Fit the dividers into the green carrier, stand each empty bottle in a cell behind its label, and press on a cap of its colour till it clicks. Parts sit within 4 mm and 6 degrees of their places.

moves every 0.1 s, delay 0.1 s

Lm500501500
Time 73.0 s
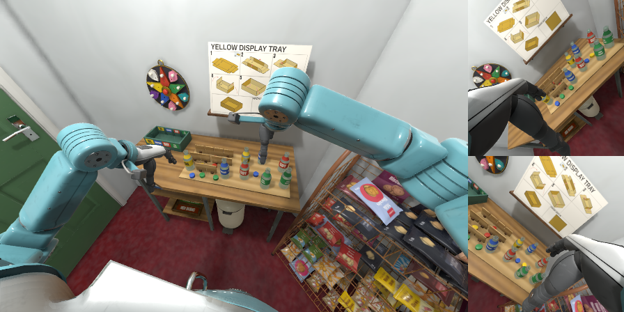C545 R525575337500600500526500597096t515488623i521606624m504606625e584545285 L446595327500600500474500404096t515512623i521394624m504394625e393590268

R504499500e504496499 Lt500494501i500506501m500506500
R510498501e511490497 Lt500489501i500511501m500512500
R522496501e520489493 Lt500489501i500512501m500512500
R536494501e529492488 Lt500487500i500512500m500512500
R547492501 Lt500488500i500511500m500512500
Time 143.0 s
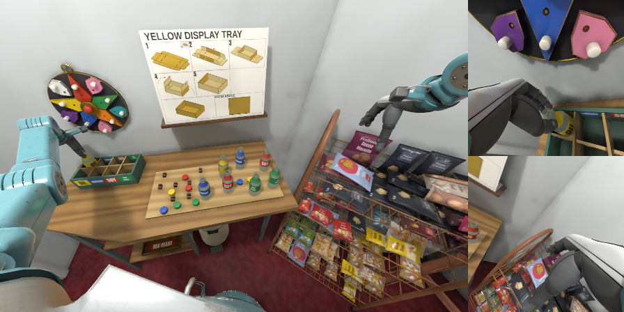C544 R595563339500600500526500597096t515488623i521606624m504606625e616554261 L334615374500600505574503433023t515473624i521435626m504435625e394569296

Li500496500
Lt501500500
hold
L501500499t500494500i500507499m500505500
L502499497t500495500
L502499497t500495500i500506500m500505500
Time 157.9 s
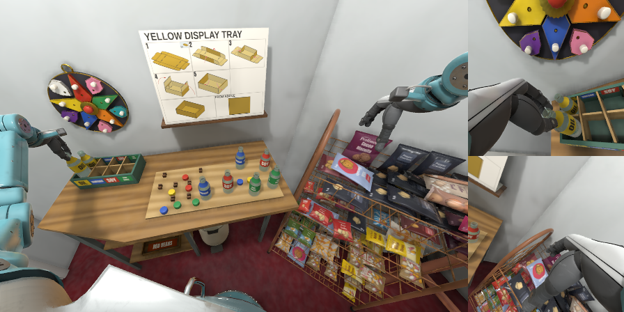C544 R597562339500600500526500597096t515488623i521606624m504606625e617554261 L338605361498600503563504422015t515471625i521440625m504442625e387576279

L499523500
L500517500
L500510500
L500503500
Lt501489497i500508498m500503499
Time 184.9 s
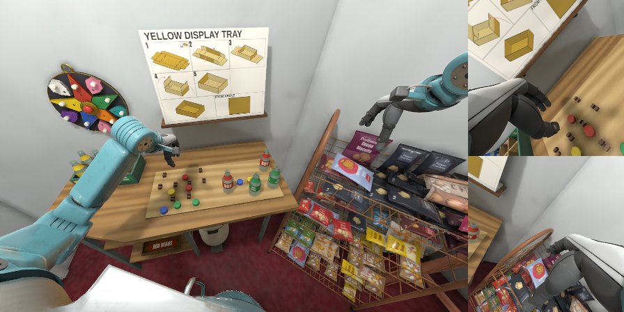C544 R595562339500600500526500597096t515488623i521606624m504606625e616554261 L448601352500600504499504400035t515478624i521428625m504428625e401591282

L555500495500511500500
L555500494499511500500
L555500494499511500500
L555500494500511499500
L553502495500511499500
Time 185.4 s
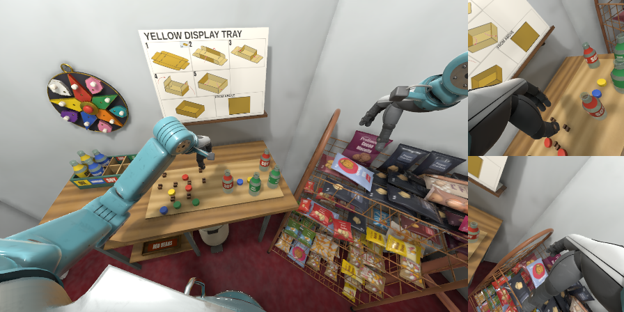C544 R595562339500600500526500597096t515488623i521606624m504606625e616554261 L476601349500600503480503402035t515478624i521428625m504428625e418594292

L543508496500509499500
L531515497500507500500
L517517498
L506513499
L501507499
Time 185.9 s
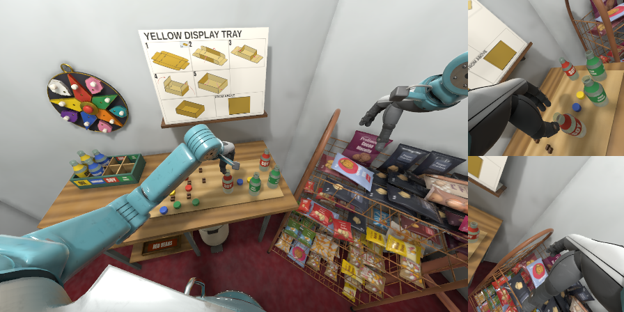C544 R595562339500600500526500597096t515488623i521606624m504606625e616554261 L494606347500600503468503405035t515478624i521428625m504428625e430596294

hold
hold
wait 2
L500505501
L500510501
L499514501
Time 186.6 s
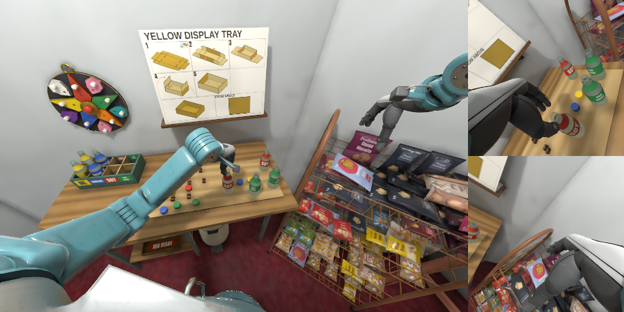C544 R595562339500600500526500597096t515488623i521606624m504606625e616554261 L494610348501600503468503405035t515478624i521428625m504428625e429597292

L500515500t500498500i500502500m500502500
L500513500t500495500i500504500m500504500
L500509500
Li500504500m500504500
L500501500t500497500i500504500m500504500
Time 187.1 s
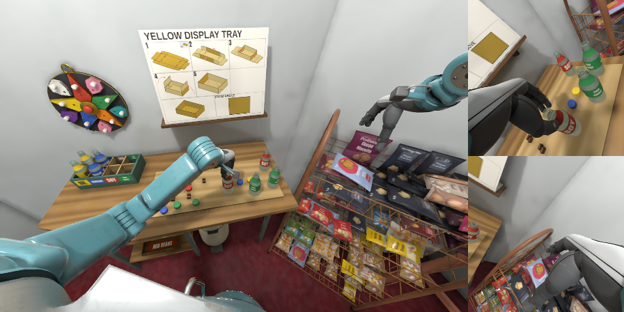C544 R595562339500600500526500597096t515488623i521606624m504606625e616554261 L494615348501600503468503405027t515474624i521432625m504432625e428599290

L500500500t500497500i500504500m500504500
Lt500497500i500504500m500504500
Lt500497500i500504500m500504500
Lt500497500i500504500m500504500
Lt500501500i500499500m500504500
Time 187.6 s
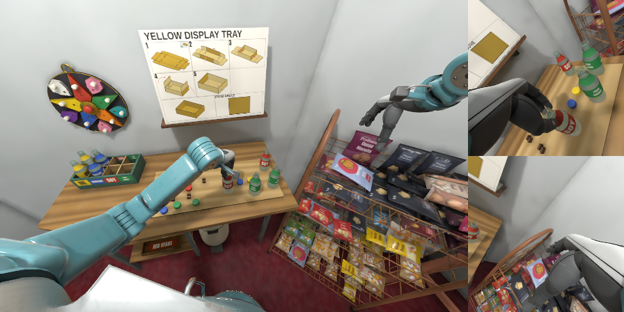C544 R595562339500600500526500597096t515488623i521606624m504606625e616554261 L494615348501600503468503405019t515471624i521437625m504438625e428599290

Li500499500m500504500
Lt500499500i500501500m500499500
Lt500493499i500505499m500500499
Lt500490498i499507498m500500499
Lt500493499i499505499
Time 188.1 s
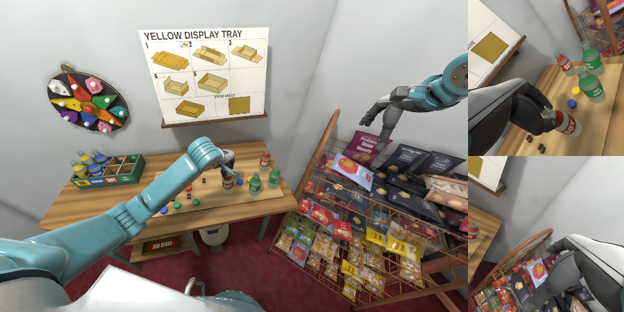C544 R595562339500600500526500597096t515488623i521606624m504606625e616554261 L494615348501600503468503405017t515470624i521438625m504439625e428599290

Lt501493498i499505498m500502499
L500497500t501491497i500507498m500503499
L500492500
L494484501t501490497i500508498m500504499
L484477504500498500500
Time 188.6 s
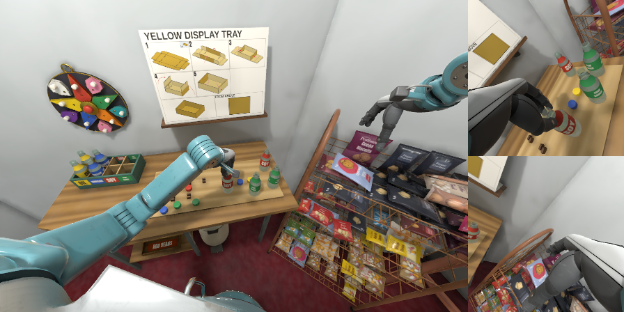C544 R595562339500600500526500597096t515488623i521606624m504606625e616554261 L493612348501600503468503405015t515469624i521438625m504439625e428598291

L470477507500496500500t501489497e481490506
L456484511500494500500t502487497i499509497e470490500
L446490512500493500500i499510497m501504499
L443493513500493500500
L443493513500493500500t502487496
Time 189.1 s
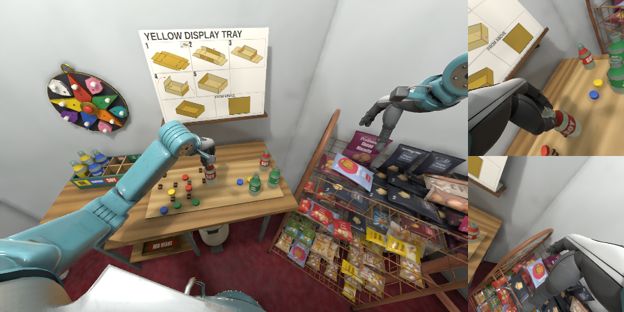C544 R595563339500600500526500597096t515488623i521606624m504606625e616554261 L470604353501600503478503403015t515469624i521439626m504440625e414593290

L443493513500492500500m500504498
L443493513500492500500
L443493514500493500500
L443493513500493501500
L444493513500492501500
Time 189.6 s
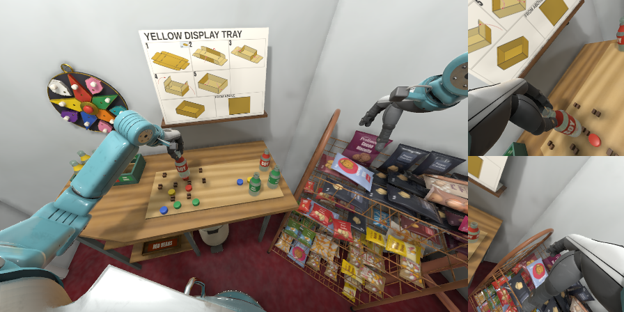C544 R595563339500600500526500597096t515488623i521606624m504606625e616554261 L440601360501600503491503400015t515469624i521439626m504440625e398587284

L444493513500492501500
L443493513500492500500
L443492513500493500500
L443493513500493500500
L444493513500492501500
